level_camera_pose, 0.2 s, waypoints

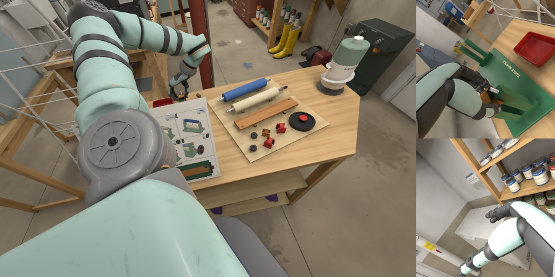R 552 -50 -173, 88 18 45, 42 18 -89, 81, tips 13 -10 103, 18 89 104, 3 90 105. L -161 424 543, 1 100 -4, 98 0 19, 25, tips 14 -20 105, 19 -57 106, 3 -58 105. Base. Head 54 49. Camera 587, -9 80 59, 99 11 0
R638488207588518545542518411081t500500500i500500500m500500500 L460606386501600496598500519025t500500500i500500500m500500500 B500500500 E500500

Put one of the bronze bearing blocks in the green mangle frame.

R638488207588518545542519411081 L460611386502599486598500519011t500485496i499511497m500504499 B501500500 E499500
